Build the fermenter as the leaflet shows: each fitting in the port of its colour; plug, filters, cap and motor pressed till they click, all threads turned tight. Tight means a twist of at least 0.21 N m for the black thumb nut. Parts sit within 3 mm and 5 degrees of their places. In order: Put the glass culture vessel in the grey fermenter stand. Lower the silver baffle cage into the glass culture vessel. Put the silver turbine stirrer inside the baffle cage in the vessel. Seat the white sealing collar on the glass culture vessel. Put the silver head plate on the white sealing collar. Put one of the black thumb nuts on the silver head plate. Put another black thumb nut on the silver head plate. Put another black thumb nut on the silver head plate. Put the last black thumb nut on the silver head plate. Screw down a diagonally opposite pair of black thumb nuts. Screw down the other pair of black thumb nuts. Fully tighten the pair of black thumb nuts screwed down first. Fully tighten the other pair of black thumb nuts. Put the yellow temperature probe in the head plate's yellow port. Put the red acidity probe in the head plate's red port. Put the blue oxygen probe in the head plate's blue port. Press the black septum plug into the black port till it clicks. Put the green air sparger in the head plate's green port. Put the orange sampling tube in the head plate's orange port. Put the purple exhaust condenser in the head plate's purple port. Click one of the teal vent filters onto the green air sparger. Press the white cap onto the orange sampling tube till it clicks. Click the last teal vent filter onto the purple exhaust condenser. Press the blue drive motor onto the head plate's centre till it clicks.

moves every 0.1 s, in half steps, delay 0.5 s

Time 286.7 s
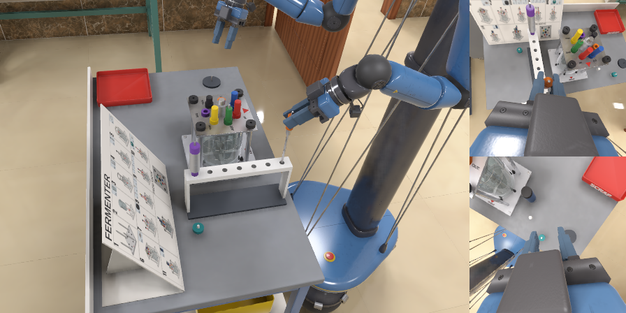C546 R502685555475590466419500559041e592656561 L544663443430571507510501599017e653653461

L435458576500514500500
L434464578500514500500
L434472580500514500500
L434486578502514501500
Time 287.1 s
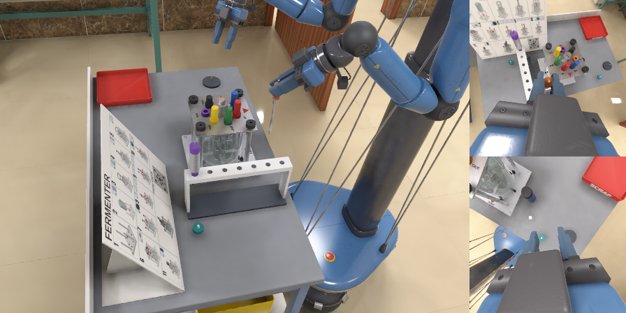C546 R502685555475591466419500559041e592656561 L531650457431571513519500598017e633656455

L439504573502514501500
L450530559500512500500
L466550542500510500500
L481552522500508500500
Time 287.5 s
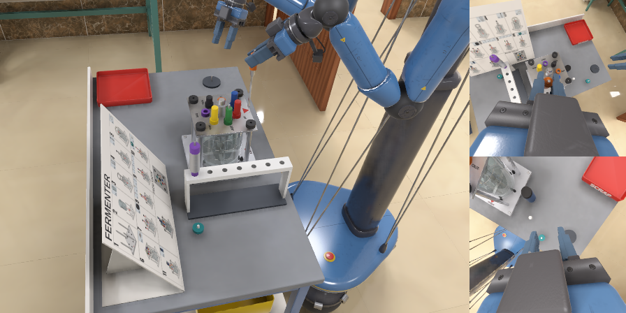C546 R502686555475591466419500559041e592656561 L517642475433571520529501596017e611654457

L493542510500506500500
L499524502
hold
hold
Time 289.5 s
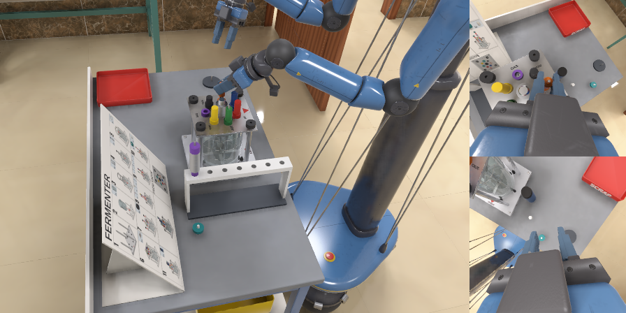C546 R502686555475590466419500559041e592656561 L502684492436571529541500591017e617655458

L502502501499500497510
L502502501499500497508
L500502500500500500500
hold
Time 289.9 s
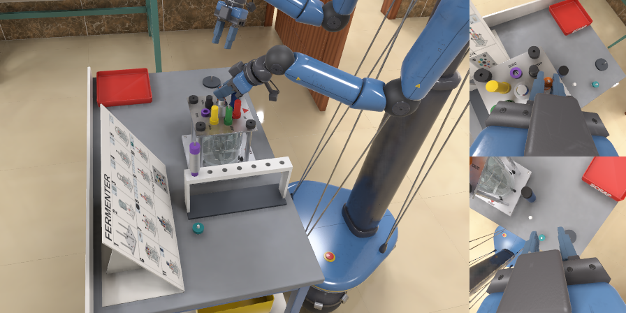C546 R502685555475590466419500559041e592656561 L502686492436571529541500591017e617655457

hold
hold
hold
hold
hold
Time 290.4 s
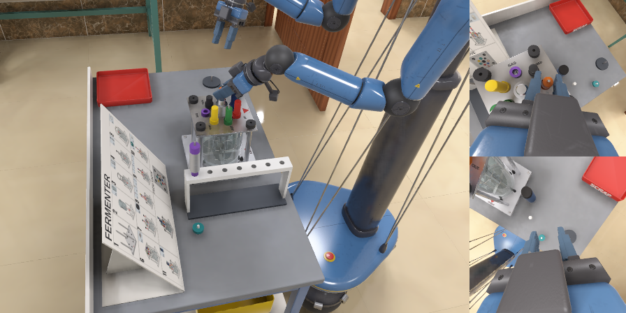C546 R502686555475590466419500559041e592656561 L502687492436571529541500591027e617655457

L505474498
L510448493
L505440480500496500500
L496444465500490500500
L487460437500484500500
L481476410500482500500
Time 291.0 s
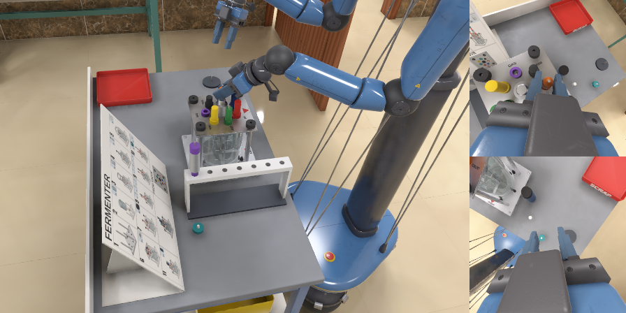C546 R502686555475590466419500559041e592656561 L502686492436572529541500591025e617655457

L478486398500482500500
L477492394500482500500
L478496392499480502500
L477496394499480502500
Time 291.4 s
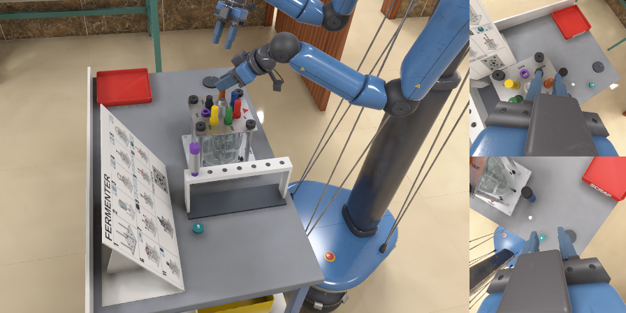C546 R502685555475590466419500559041e592656561 L503675488435571526538500593025e616655457

L478494396500482500500
L478496396500482500500
L480498403499482502500
L484498414499484502500
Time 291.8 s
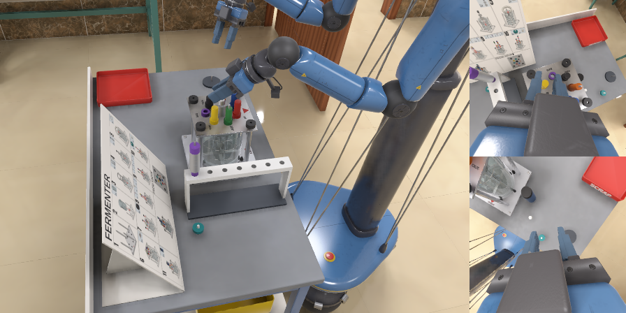C546 R502686555475590466419500559041e592656561 L498671463432571516523500597025e613655454

L487496435500488500500
L493498457500492500500
L496498479
hold
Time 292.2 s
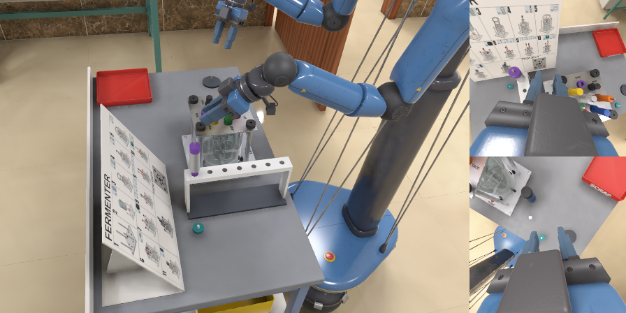C546 R502685555475590466419500559041e592656561 L493670443430571508511500599025e609654451

L499498502498498499500
L501500503
hold
hold
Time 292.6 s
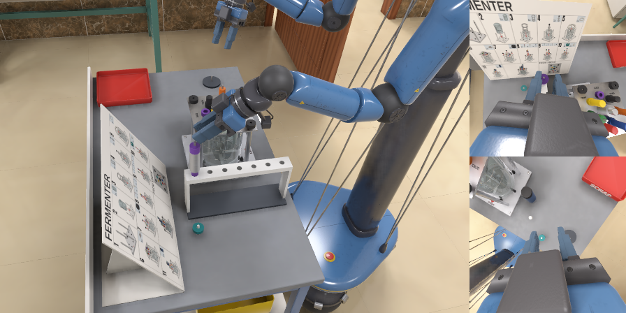C546 R502686555475591466419500559041e592656561 L490670427429570502502500600025e605653447

hold
L496516500502500501513
L491536500
L489544500
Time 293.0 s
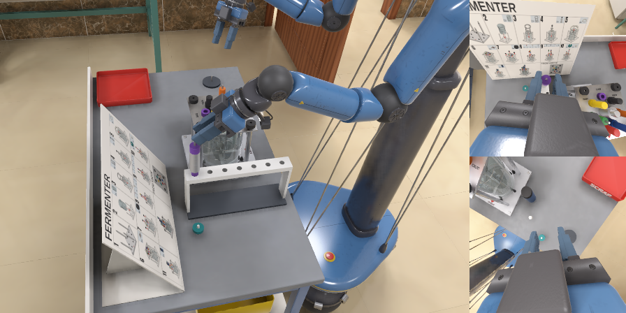C546 R502686555475590466419500559041e592656561 L490670427429571500501500600025e605653447

L488544501
L491536500
L494524499
hold
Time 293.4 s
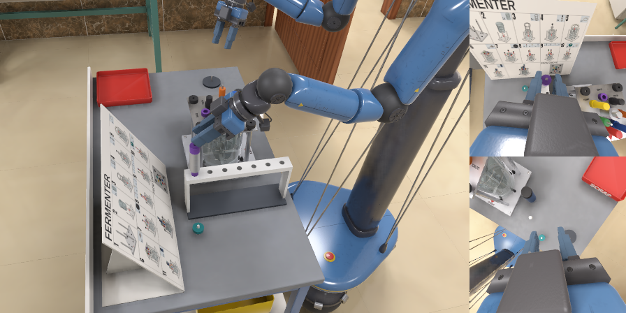C546 R502685555475590466419500559041e592656561 L490673427429570501501500600025e605653447

L500502500
hold
hold
L500500500500500500462
